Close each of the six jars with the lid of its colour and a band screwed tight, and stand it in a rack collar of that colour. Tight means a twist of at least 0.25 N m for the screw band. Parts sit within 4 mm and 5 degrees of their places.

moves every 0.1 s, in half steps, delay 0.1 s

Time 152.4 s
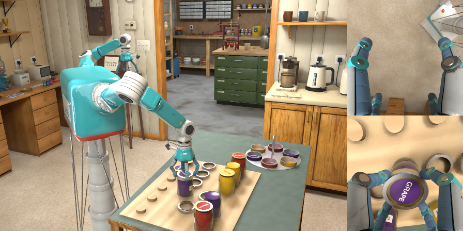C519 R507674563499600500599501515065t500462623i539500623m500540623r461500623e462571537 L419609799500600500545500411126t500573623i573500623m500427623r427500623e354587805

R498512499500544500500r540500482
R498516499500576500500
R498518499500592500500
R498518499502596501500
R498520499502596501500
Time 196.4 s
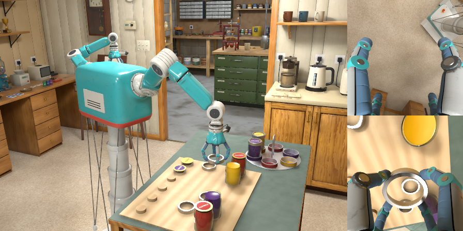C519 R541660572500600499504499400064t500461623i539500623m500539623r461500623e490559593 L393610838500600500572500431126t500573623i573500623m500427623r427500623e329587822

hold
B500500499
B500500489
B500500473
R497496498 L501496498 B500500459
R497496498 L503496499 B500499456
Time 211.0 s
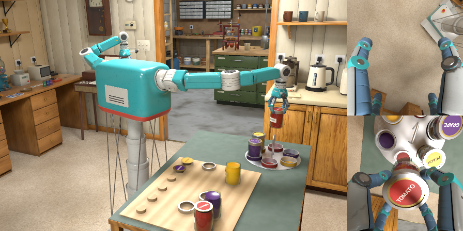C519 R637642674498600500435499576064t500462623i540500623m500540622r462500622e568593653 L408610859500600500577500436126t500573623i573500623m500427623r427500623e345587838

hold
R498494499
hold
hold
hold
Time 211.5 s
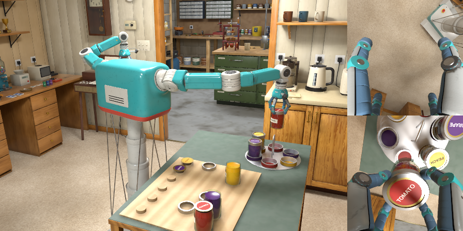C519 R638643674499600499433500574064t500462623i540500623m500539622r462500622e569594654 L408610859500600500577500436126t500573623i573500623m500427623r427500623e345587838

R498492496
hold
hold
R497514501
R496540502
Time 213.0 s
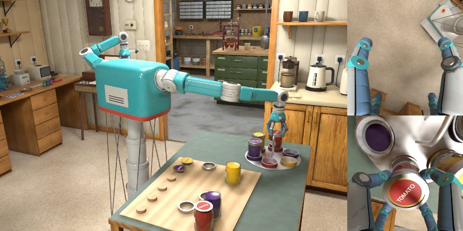C519 R637676674499600498433501574064t500462623i540500623m500539622r462500622e569609656 L408610859500600500577500436126t500573623i573500623m500427623r427500623e345587838

hold
hold
R498496499t500515496i478500494m500478494r521500494
R498496499501500498500t500499500i499500500m500499500r501500500
R500494500t500498500i501500500m500501500r499500500
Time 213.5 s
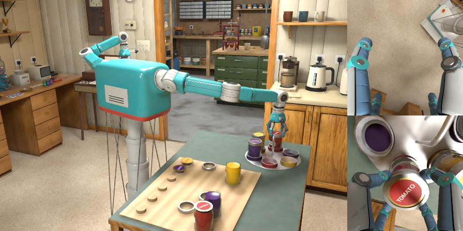C519 R637676674499600498433501574064t500462623i540500623m500540622r462500622e569609656 L408610859500600500577500436126t500573623i573500623m500427623r427500623e345587838

R500490500t500498500i502500500m500502500r498500500
R498476499t500497500i503500500m500503500r497500500
R498456499500498500500t500495500i505500500m500505500r494500500
R498434499500484500500t500495500
R494420503500466500500t500500501i499500500m500499500r500500501
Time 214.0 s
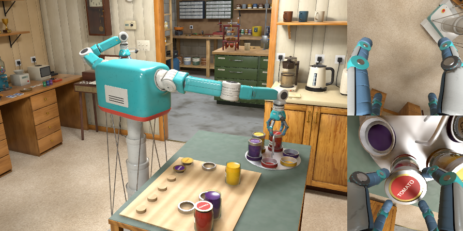C519 R637672674500600499432501574073t500457623i544500623m500544623r458500623e569606654 L408610859500600500577500436126t500573623i573500623m500427623r427500623e345587838

R476426514500450500500t500507500i490500500m500490500r510500500
R457442526500440500500t500504500i497500500m500496500r504500500
R437462538500436500500t500507499i490500499m500490499r510500499
R422480548500436500500t500499500i501500500m500501500r498500500
R414494554501436503500
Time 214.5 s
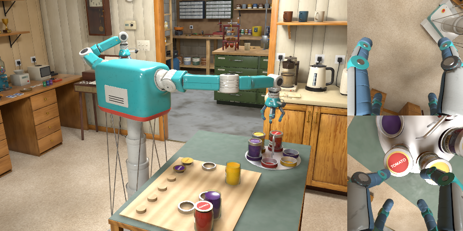C519 R629656680501600499406501535066t500460623i540500623m500539623r461500623e565594646 L407610859500600500577500436126t500573623i573500623m500427623r427500623e345587838

R413500556501434503500m500504501
R414502554502434501500
R413502556500436500500
R413502556500436500500
R415504555502436501500
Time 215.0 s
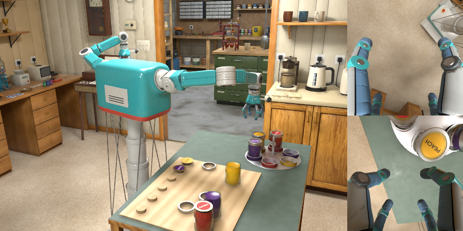C519 R603656696500600499405500469069t500459623i541500623m500541623r459500623e561585641 L407610859500600500577500436126t500573623i573500623m500427623r427500623e345587838

R415504553501436503500
R414502554499434502500
R414502554500436500500
R415504555502436501500e518532522
R414504554501436503500
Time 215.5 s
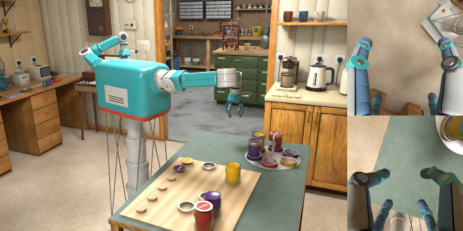C519 R582658710500600499435499424069t500459623i541500623m500541623r459500623e562589642 L407610859500600500577500436126t500573623i573500623m500427623r427500623e345587838

R414504554499436502500
R416504554500436500500
R423502550500438500500
R440500537500446500500
R458500525500458500500
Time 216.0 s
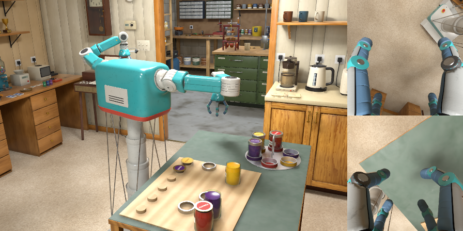C519 R558660725500600498495498400069t500459623i541500623m500541623r459500623e569604656 L407610859500600500577500436126t500573623i573500623m500427623r427500623e345587838

R480500511502478501500
hold
R498496499499500502500
hold
R498498499500500500500
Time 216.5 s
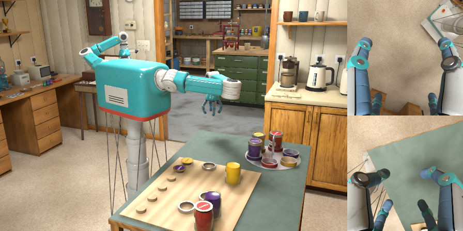C519 R554660728499600499510499400069t500459623i541500623m500541623r459500623e570606658 L407610859500600500577500436126t500573623i573500623m500427623r427500623e345587838

hold
R501496498
B495500504
B486500510
B476500519
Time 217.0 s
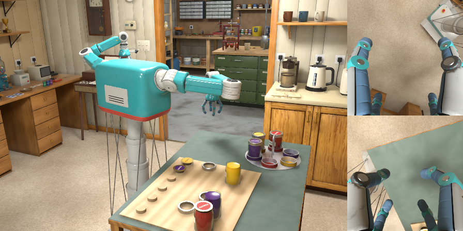C519 R554660728499600498510498400069t500459623i541500623m500541623r459500623e570606658 L407610858500600500577500436126t500573623i573500623m500427623r427500623e344587837

B466500527
L492496493 B457500535
R498498499 B449500543
B443500549
L498496496 B439500554
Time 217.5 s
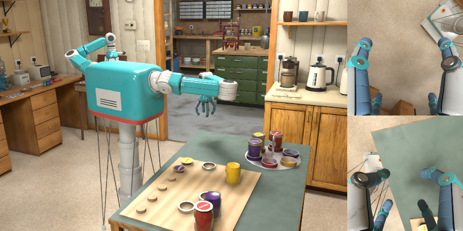C519 R542660721499600498518499402069t500459623i541500623m500541623r459500623e564606653 L384610839500600500582500443126t500573623i573500623m500427623r427500623e323586812

R498498499 B435500560
B432500566
R498496499 B431500569
B433500570
L500498500 B436500570
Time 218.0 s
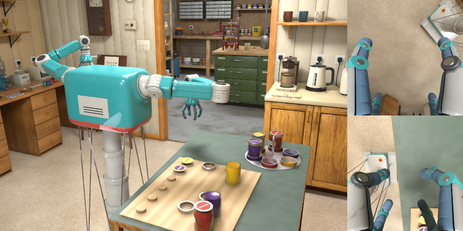C519 R521660707500600498533499406069t500459623i541500623m500541623r459500623e553606644 L347610799500600500590500456126t500573623i573500623m500427623r427500623e292586764

B441500566
B447501560
B454501556
B463501551
B472501543
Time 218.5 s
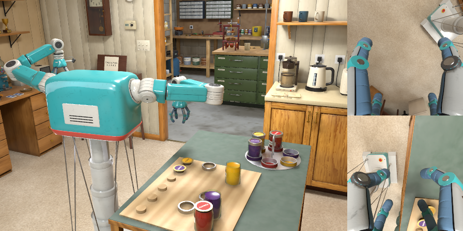C519 R504660696500600499547499412069t500459623i541500623m500541623r459500623e546606638 L318610760500600500595500470126t500573623i573500623m500427623r427500623e269586717

R502498501 L502498504 B481501535
B492501523
L502498504 B498502507
R502500504 L502500508 B500501487
B500501468
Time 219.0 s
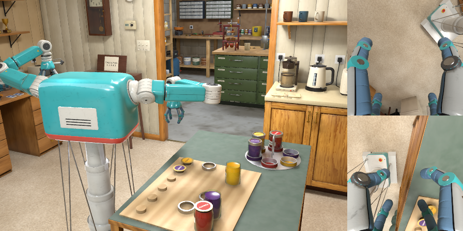C519 R498660696500600498553499415069t500459623i541500623m500541623r459500623e544606641 L308610747500600500597500477126t500573623i573500623m500427623r427500623e262586699

L501494494 B500501451
R500496496 L502496497 B501499441
B501498433
R503498499 L504498505 B501498424
B501496422
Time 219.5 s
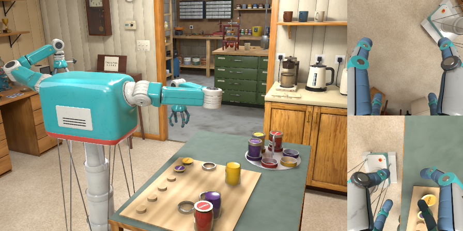C519 R506660675500600498536499407069t500459623i541500623m500541623r459500623e539606608 L330610762500600500591500459126t500573623i573500623m500427623r427500623e278587729

B501494425
B501491428
B501490432
B501488440
B501486454
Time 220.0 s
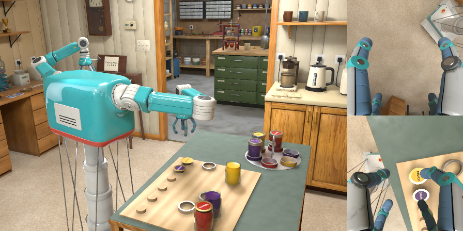C519 R510660648499600499512499401069t500459623i541500623m500541623r459500623e527606579 L361610776500600500579500438126t500573623i573500623m500427623r427500623e299587754

R499496502 L498498499 B500484466
L497496498 B501483476
B502483484
hold
R500498500
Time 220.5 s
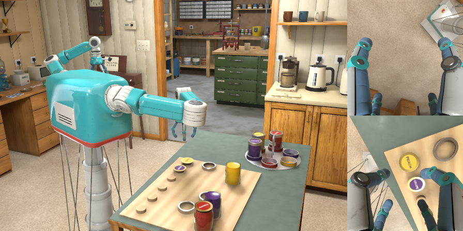C519 R509660636499600499501499400069t500459623i541500623m500541623r459500623e519606565 L375610779500600500571500430126t500573623i573500623m500427623r427500623e311587764

hold
R498496499
L497498498
hold
hold
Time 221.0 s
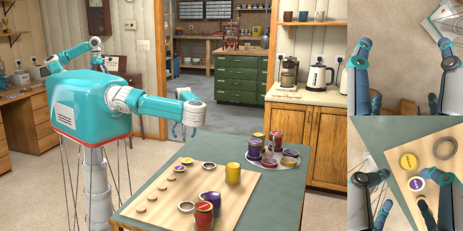C519 R509660636499600499501499400069t500459623i541500623m500541623r459500623e519606565 L375610779500600500571500430126t500573623i573500623m500427623r427500623e311587764

hold
R501516498 B500500500
R504538498501498498500
R506560494501482498500
R509572501501466498500 L498498499
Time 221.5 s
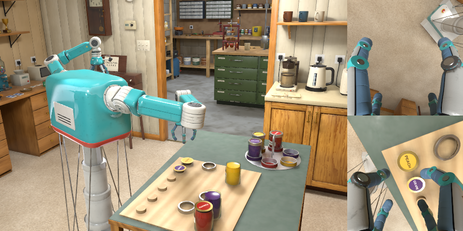C519 R509664634500600499501499400069t500459623i541500623m500541623r459500623e517608563 L375610779500600500570500429126t500573623i573500623m500427623r427500623e311587764

R511562504500458500500 L499500502
R506542501500460500500
R501518498501474498500 L495496497
hold
hold
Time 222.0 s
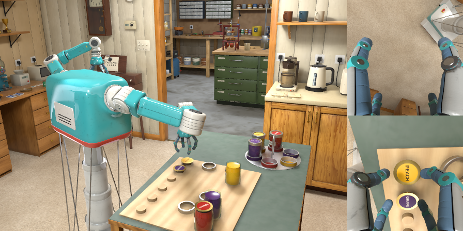C519 R511678635500600499532499405069t500459623i541500623m500541623r459500623e517615565 L375610779500600500571500429126t500573623i573500623m500427623r427500623e310586764

L500496500
R499496497 L501496498
R498496496500502500500 L501496498
R498496496 L501496498
hold
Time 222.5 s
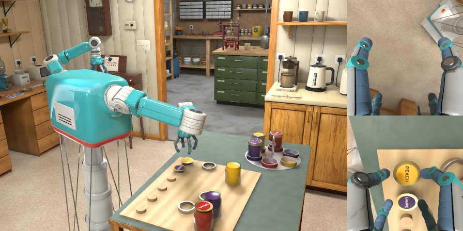C519 R511678635500600499532499405069t500459623i541500623m500541623r459500623e517614565 L375610779500600500571500429126t500573623i573500623m500427623r427500623e310587764

R501500498
R505518499
R508538498
R505548499
R503548499t500504500i496500500m500496500r504500500
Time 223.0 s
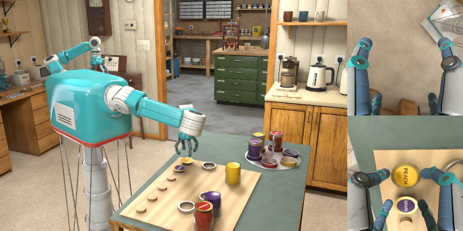C519 R512683635500600499532499405069t500459623i541500623m500541623r459500623e517616565 L375610779500600500571500429126t500573623i573500623m500427623r427500623e311587764

R500538500t500505500i495500500m500495500r505500500
R498526499m500495500
R500512500t500505500i495500500m500495500r505500500
R500504500t500505500i495500500m500495500r505500500
Rt500501500i499500500m500499500r501500500
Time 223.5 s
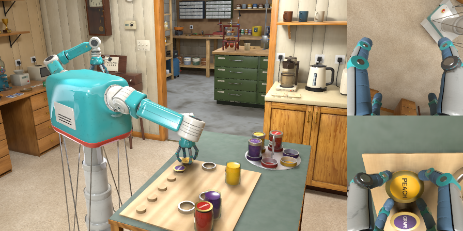C519 R513692635500600499532499405060t500464623i537500623m500537623r463500623e516622565 L375610779500600500571500429126t500573623i573500623m500427623r427500623e311587764

Rt500503499i494500499m500493498r506500499
R501502498t500505499i492500498m500490498r509500498
hold
Rm500492499
R498502499t500506498i492500498m500491498r510500498
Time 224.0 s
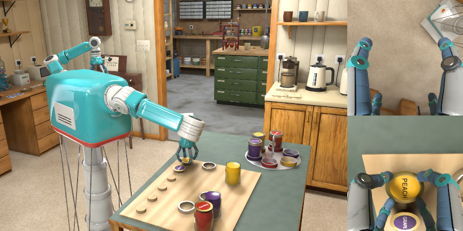C519 R513692635500600499532499405052t500467623i533500622m500532622r467500622e516622565 L375610779500600500571500429126t500573623i573500623m500427623r427500623e311587764

R498500499t500505499i491500498m500491498
hold
hold
R503480495
R510458487
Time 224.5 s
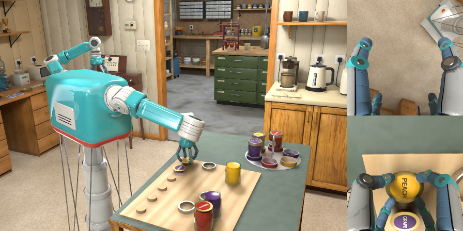C519 R513692635500600499532499405050t500469622i533500622m500532622r467500622e516622565 L375610779500600500571500430126t500573623i573500623m500427623r427500623e311587764

R528440472502494501500
R541434457502486501500
R552438445500478500500
R558444439500474500500
R563448435500474500500
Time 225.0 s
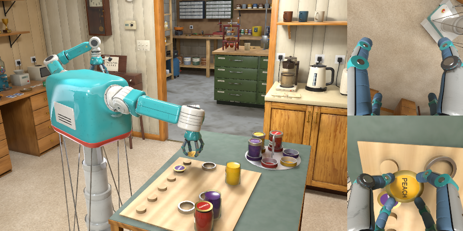C519 R521678626500600500541500409050t500469622i533500622m500532623r467500623e515606557 L375610779500600500571500429126t500573623i573500623m500427623r427500623e311587764

R564454433500474500500
R565458431500472500500
R564460428500472500500
R562464427498472499500
R562464427498472499500
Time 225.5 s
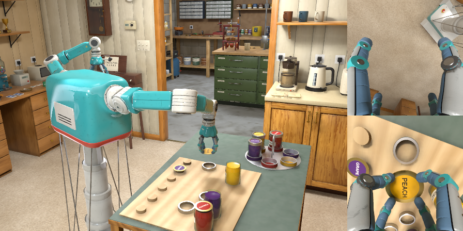C519 R540666606499600500564500423050t500469622i533500622m500532623r467500623e507584548 L375610779500600500571500429126t500573623i573500623m500427623r427500623e311587764

R564464428500472500500
R563464426500472500500
R562464427498472499500
R557468433498472499500
R543474449500476500500
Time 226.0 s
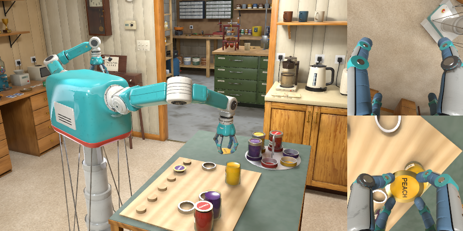C519 R556658589499600499580500440050t500469622i533500622m500532623r467500623e504577547 L375610779500600500571500429126t500573623i573500623m500427623r427500623e311587764

R527482465500482500500
R513490482498490499500
hold
R500496500
hold
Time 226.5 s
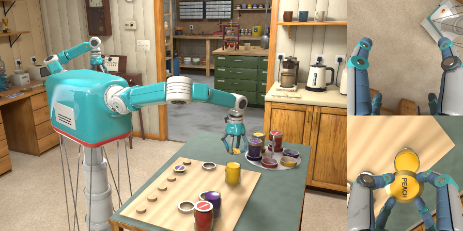C519 R563654581500600499588500452050t500469622i533500622m500532623r467500623e504577547 L375610779500600500571500430126t500573623i573500623m500427623r427500623e311587764

hold
hold
R500498500
hold
R500498500
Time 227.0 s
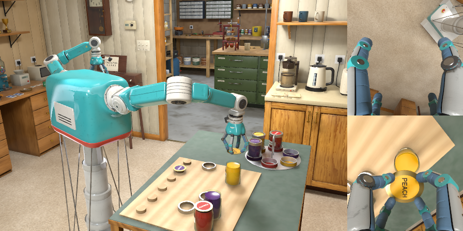C519 R563654581500600499588500452050t500469622i533500622m500532623r467500623e504577547 L375610779500600500571500430126t500573623i573500623m500427623r427500623e311587764

R500498500502500501500
hold
R498496499
R498504503
R498520512
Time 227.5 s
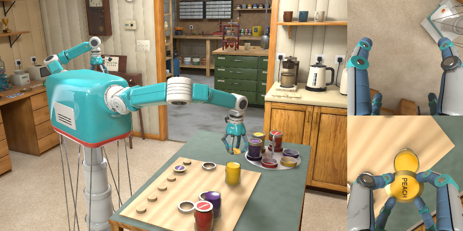C519 R563655581499600499588500452050t500469622i533500622m500532623r467500623e504577547 L375610779500600500571500430126t500573623i573500623m500427623r427500623e311587764

R498536520
R500550521
R499552513
R499546506
R497536501
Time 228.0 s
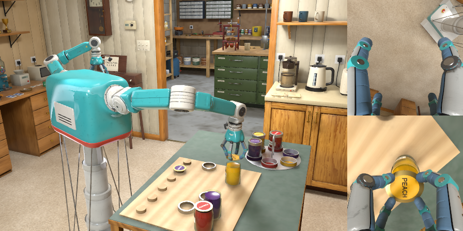C519 R563667585499600499588500452050t500469622i533500622m500532623r467500623e508588548 L375610779500600500571500429126t500573623i573500623m500427623r427500623e311587764

R498526499
R501512498t500503499i493500498m500493498r508500498
Rt500498500i499500500m500499500r501500500
Rt500492501i507500501m500507501r494500501
Rt500490501i509500501m500509501r492500501
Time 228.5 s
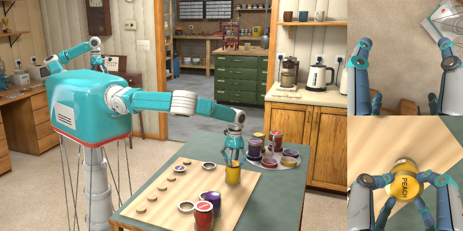C519 R563672585499600499588500452050t500469622i533500622m500532623r467500623e508590548 L375610779500600500571500430126t500573623i573500623m500427623r427500623e311587764

Rt500491501i510500501m500511501r490500501
Ri506500500r493500500
Ri502500500m500503500r497500500
R497484498
R494464494498500499500r501500500
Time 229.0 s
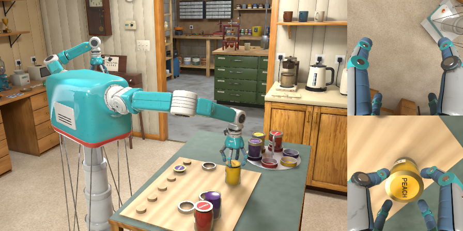C519 R563672585499600499588500452070t500458623i542500623m500542624r458500623e508590548 L375610779500600500571500430126t500573623i573500623m500427623r427500623e311587764

R484450484
R470446471500498500500
R454458455t500494500i506500500m500506500r494500500
R438476439500496500500
R430496430500496500500i506500500e453406510
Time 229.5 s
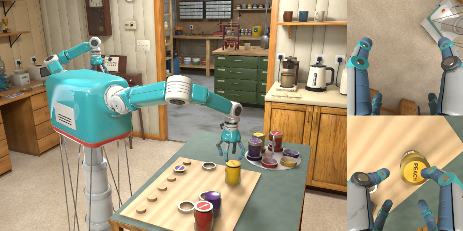C519 R557661579500600499588500452072t500457623i542500623m500543624r458500623e502574547 L375610779500600500571500429126t500573623i573500623m500427623r427500623e311587764

R425508425500496500500e458430508
R426516423500496500500t500499500
R426518423500496500500
R436514435500496500500
R453510453
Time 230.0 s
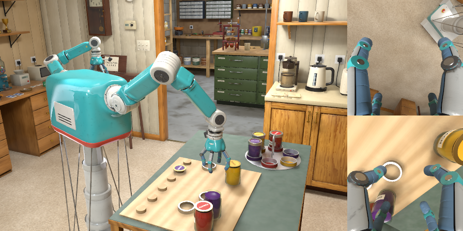C519 R537664559500600499590499456082t500452623i548500623m500548624r452500623e491555549 L375610779500600500571500429126t500573623i573500623m500427623r427500623e311587764

R473506471
hold
hold
hold
hold
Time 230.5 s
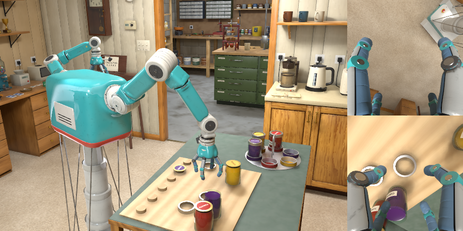C519 R530666552500600499590499457082t500452623i548500623m500548624r452500623e489553549 L375610779500600500571500429126t500573623i573500623m500427623r427500623e311587764

R500516500
R500538500
R500562500501500503500
R500576500
R498578499
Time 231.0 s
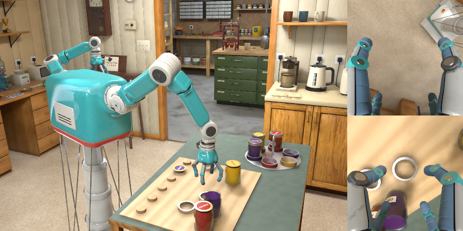C519 R530674552499600499590500457082t500452623i548500623m500548624r452500623e493559547 L375610779500600500571500430126t500573623i573500623m500427623r427500623e310587764

R500570500
R500556500
R498544499t500504500i496500500m500496500r504500500
R498530499t500505500i495500500r505500500
R500520500m500496500
